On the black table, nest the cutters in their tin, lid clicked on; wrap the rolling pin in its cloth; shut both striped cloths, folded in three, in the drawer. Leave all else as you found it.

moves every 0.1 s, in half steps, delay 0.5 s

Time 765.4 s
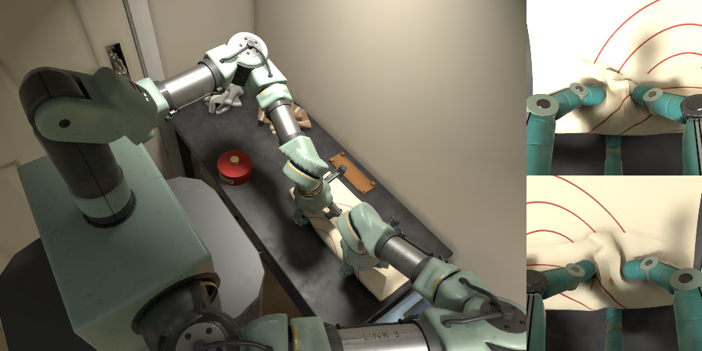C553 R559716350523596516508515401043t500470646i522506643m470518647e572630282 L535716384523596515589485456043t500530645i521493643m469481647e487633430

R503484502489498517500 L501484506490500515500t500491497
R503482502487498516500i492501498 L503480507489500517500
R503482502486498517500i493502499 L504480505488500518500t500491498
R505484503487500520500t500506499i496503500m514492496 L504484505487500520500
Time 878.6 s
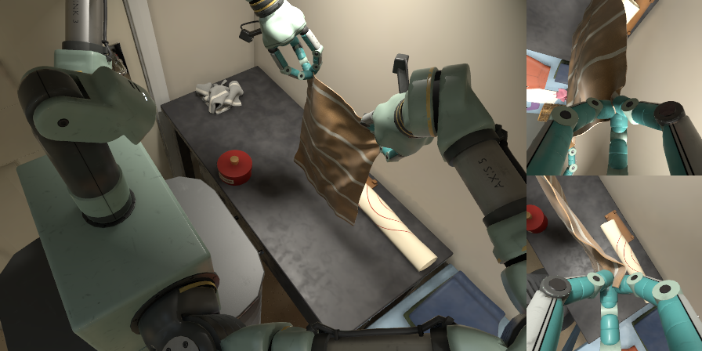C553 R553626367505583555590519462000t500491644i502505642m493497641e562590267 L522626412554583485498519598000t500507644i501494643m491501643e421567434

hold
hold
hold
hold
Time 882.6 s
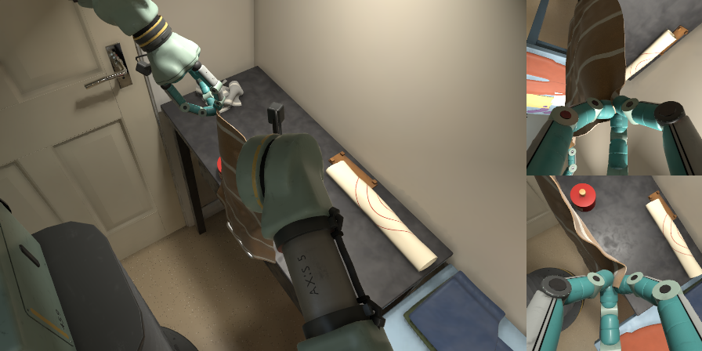C553 R506627341505583555590519462000t500491644i502505642m493497641e514590240 L475627385553583485498519598000t500507644i501494643m491501643e374568407

hold
hold
hold
hold
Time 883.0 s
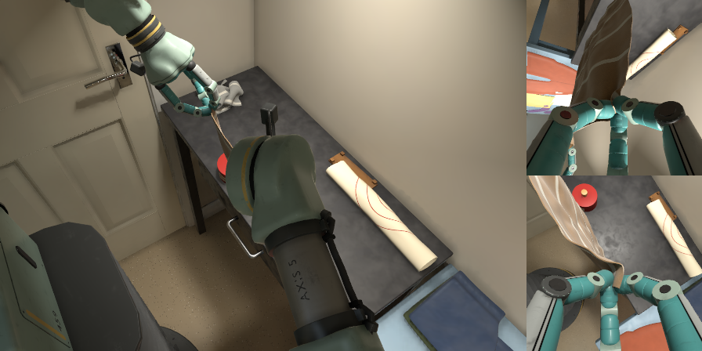C553 R504625340506583556591519462000t500491644i502505642m493497641e514590240 L473625384554583485498519598000t500507644i501494643m491501643e373567407

hold
hold
hold
hold
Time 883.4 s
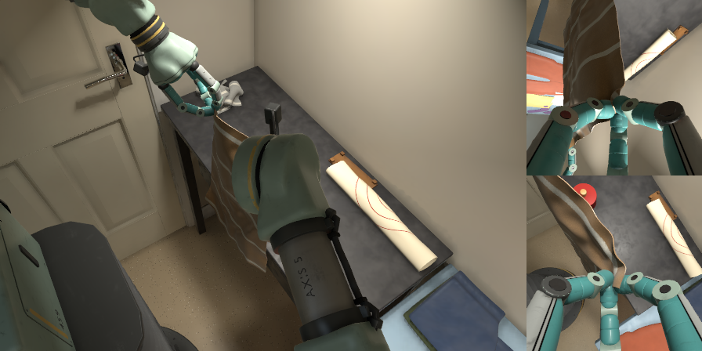C553 R505626340506583555590519462000t500491644i502505642m493497641e514590240 L474626385554583485498519598000t500507644i501494643m491501643e373567407

hold
hold
hold
hold
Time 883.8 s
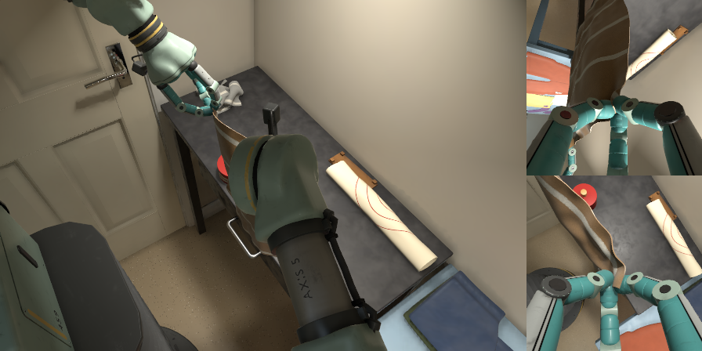C553 R504626340506583555590519462000t500491644i502505642m493497641e514590240 L474626384554583485498519598000t500507644i501494643m491501643e373567407

hold
hold
hold
hold
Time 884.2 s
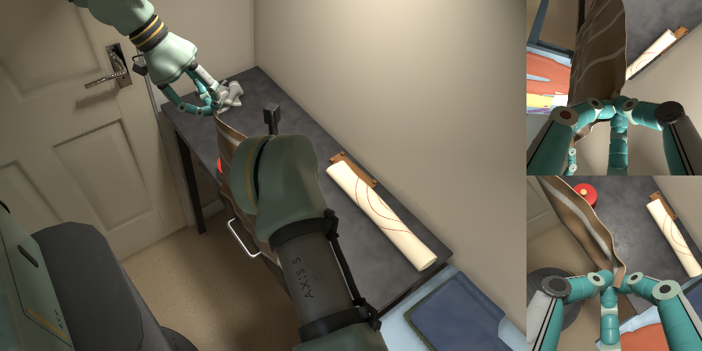C553 R504626340506583555590519462000t500491644i502505642m493497641e514590240 L474626384554583485498519598000t500507644i501494643m491501643e373567407

hold
hold
hold
hold
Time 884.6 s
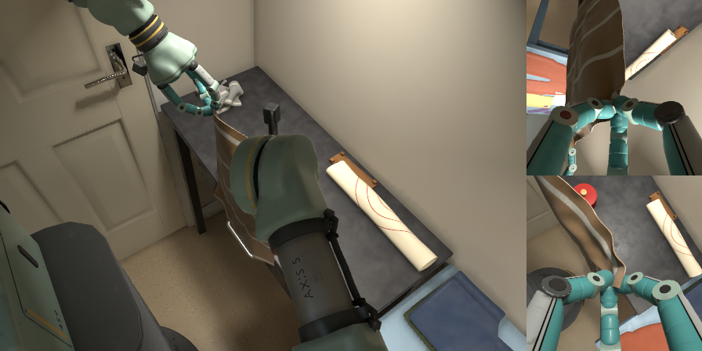C553 R504626340506583555590519462000t500491644i502505642m493497641e514590240 L474626384554583485498519598000t500507644i501494643m491501643e373567407

hold
hold
hold
hold
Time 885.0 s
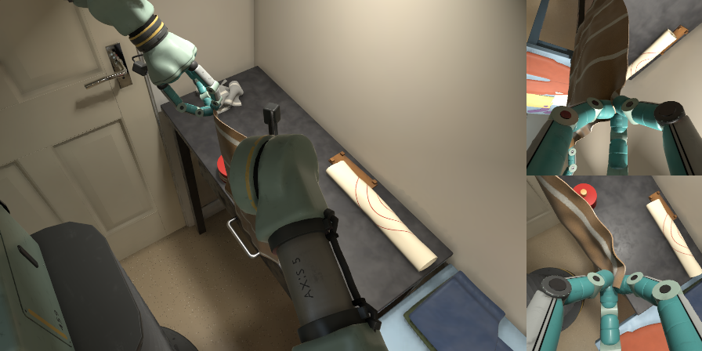C553 R504626340506583555590519462000t500491644i502505642m493497641e514590240 L474626384554583485498519598000t500507644i501494643m491501643e373567407

hold
hold
hold
hold
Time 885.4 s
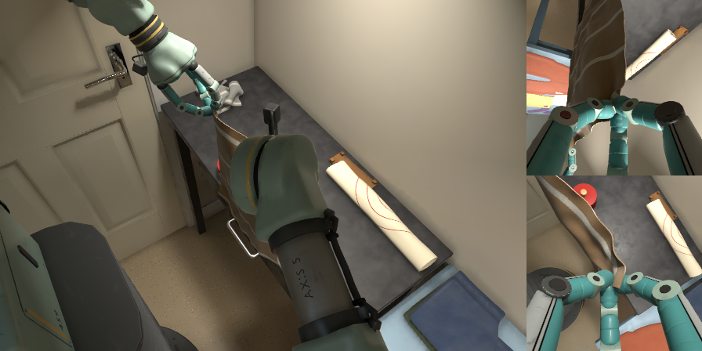C553 R504626340506583555590519462000t500491644i502505642m493497641e514590240 L474626384554583485498519598000t500507644i501494643m491501643e373567407

hold
hold
hold
hold
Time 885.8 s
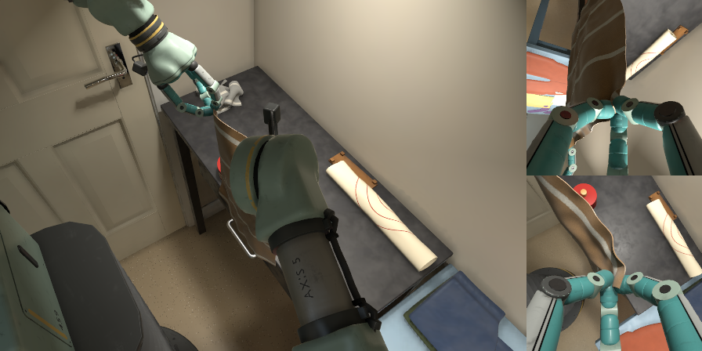C553 R504626340506583555590519462000t500491644i502505642m493497641e514590240 L474626384554583485498519598000t500507644i501494643m491501643e373567407

R498506496 L499506494
R500516493499500497500 L500516493503500499500e513510509
R501536488498502496500 L501536488504498501500e521514512
R504552483497502493500 L504552483507498500500e529520517
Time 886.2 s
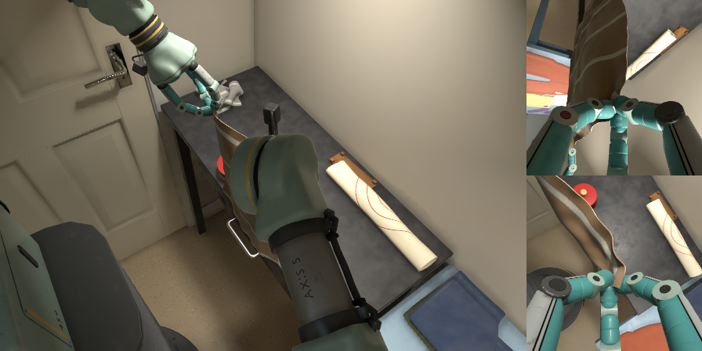C553 R504626340506583555590519462000t500491644i502505642m493497641e514590240 L474626384554583485498519598000t500507644i501494643m491501643e373567407

R504568479496502492500 L504568479509498501500e537524520
R505578477496502492500 L505576477509498501500e545532523
R504582476496502492500 L507580476510498499500e550538526
R504584476496504492500 L507582476510498499500e554544526
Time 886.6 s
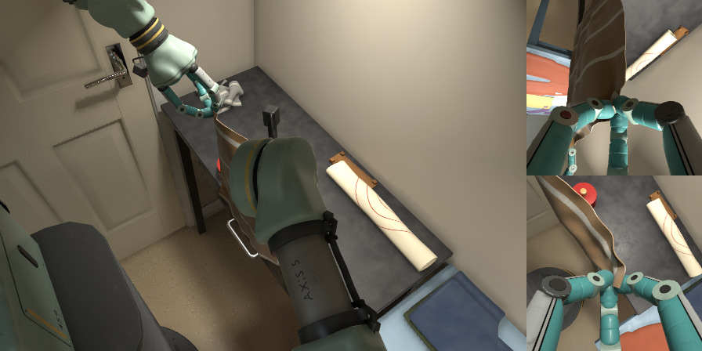C553 R504627340506583555591519462000t500491644i502505642m493497641e514591240 L474627384554583485498519598000t500507644i501494643m491501643e374568407

R504584476495504489500 L508584474510498499500e561550528
R504584476495502489500 L507584476510496499500e563554527
R505580477495502489500 L508580477509496501500e565548521
R509574482496502492500 L512572482509496501500e563548518
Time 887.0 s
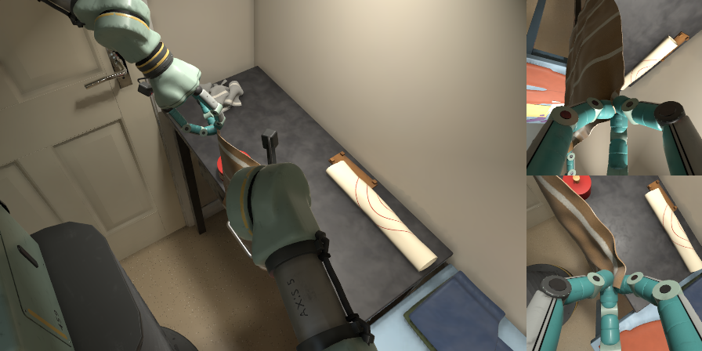C553 R505636338510584554591515461000t500491644i502505642m493497641e516594238 L475636382553584489497515599000t500507644i501494643m491501643e378571410

R519558493497502493500 L522558493507498500500e558546514
R530544505 L530542505e548540510
R541524518 L542524520t500484490e539530507
R548512529 L549510530503500499500e535522502
